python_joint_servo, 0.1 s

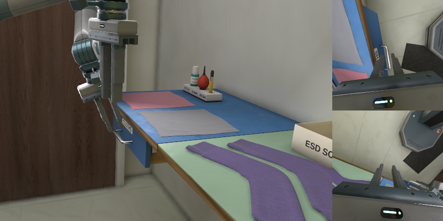R joints 135 59 -121 126 -68 85 -137, 448 -330 961, 0 0 -100, -28 96 0, 32. L joints 113 5 -126 116 -105 57 25, 540 -26 781, 35 0 -94, -94 1 -35, 27. Torso joints 565. Base. Camera 256 -1054 1139, 40 88 -27, 92 -40 6
right.servo_j([2.351, 1.034, -2.118, 2.196, -1.186, 1.484, -2.389])
right.gripper.move(0.032)
left.servo_j([1.968, 0.086, -2.193, 2.032, -1.840, 0.994, 0.436])
left.gripper.move(0.027)
torso.move(0.565)
base.move(0.000, 0.000, 0.000)

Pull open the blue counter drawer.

right.servo_j([2.350, 1.035, -2.119, 2.198, -1.187, 1.482, -2.388])
left.servo_j([1.889, 0.068, -2.239, 1.969, -1.917, 0.968, 0.445])
torso.move(0.566)
